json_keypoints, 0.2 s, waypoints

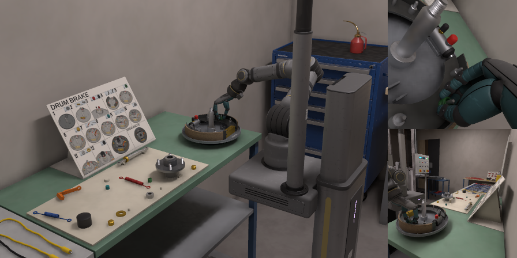R 469 -234 926, 0 1 -100, 95 32 1, 8, tips 13 29 104, 21 48 105, 5 50 104. Base. Camera -597 1422 1689, 55 -74 -38, -81 -58 -3
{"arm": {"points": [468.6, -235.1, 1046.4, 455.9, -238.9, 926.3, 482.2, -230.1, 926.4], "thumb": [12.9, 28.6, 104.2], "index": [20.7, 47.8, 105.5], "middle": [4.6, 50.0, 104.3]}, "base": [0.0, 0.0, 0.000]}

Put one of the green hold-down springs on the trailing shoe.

{"arm": {"points": [468.5, -235.5, 1045.4, 459.4, -238.1, 925.4, 478.3, -231.7, 925.5], "thumb": [13.0, 34.4, 102.6], "index": [19.3, 44.3, 104.3], "middle": [4.6, 47.6, 103.2]}, "base": [0.0, -0.1, 0.000]}
